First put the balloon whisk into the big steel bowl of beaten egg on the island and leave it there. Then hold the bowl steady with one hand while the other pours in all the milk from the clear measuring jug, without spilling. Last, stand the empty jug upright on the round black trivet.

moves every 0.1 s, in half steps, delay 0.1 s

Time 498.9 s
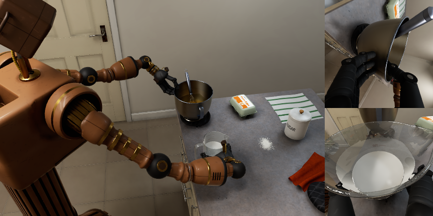C539 R555779496476547585596500528107t500438646i523568648m500563648r477559647e489726429 L511753594572557460550418472019t500519645i523484647m500483646r477487646e398709570

R466458509500498502500
R458456512500498502500
R447454517501498504500
R440450522501498506500
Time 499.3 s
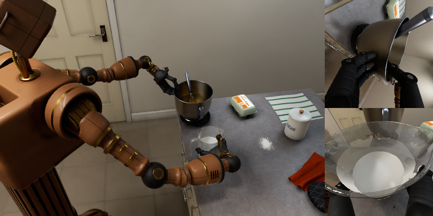C539 R547771499474548584596502528107t500438646i523568647m500563648r477559647e485722415 L511753594572557460550418472019t500519645i523484647m500483646r477487646e398709570

R433450527499496506500
R431454530499496506500
R430456534499496506500
R432454539499496506500
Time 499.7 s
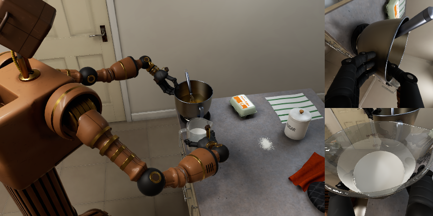C539 R532761506470547583595507530107t500438646i523568647m500563648r477559647e484712404 L511753594572557461550418472019t500519645i523484647m500483646r477487646e398709570

R435456543499496506500
R437458547499496506500i500489503m500484502r500481501
R438460552499496506500
R442462554499498506500
